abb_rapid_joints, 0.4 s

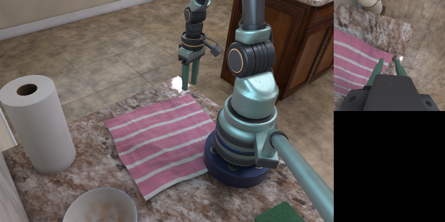R joints 59 12 138 30 -23, 150 -245 59, 0 0 -100, -58 -81 0, 34. Camera 125 491 599, 10 -74 -67, -99 -14 1
MoveAbsJ [58.6,12.0,138.4,29.6,-23.0], vmax, fine, tool0;
g_MoveTo 33.9;

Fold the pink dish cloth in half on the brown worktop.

MoveAbsJ [59.1,12.2,138.4,29.3,-23.5], vmax, fine, tool0;
